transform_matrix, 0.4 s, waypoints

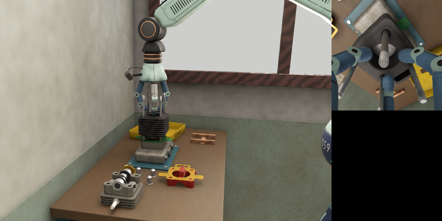R 587 -174 173, 0 0 -100, 16 -99 0, 43, tips 0 -31 146, 23 14 145, -26 18 147. Base. Camera 520 792 411, 2 -97 -25, -100 -3 1
matrix: 0.987 0.158 -0.003 0.587 0.158 -0.987 0.004 -0.174 -0.003 -0.005 -1.000 0.173; gripper: 0.043; thumb: 0.000 -0.031 0.146; index: 0.023 0.014 0.145; middle: -0.026 0.018 0.147
base: 0.000 0.000 0.000

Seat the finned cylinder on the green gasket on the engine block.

matrix: 0.988 0.155 -0.003 0.586 0.155 -0.988 0.003 -0.174 -0.002 -0.004 -1.000 0.173; gripper: 0.059; thumb: 0.000 -0.033 0.147; index: 0.029 0.017 0.146; middle: -0.042 0.020 0.149
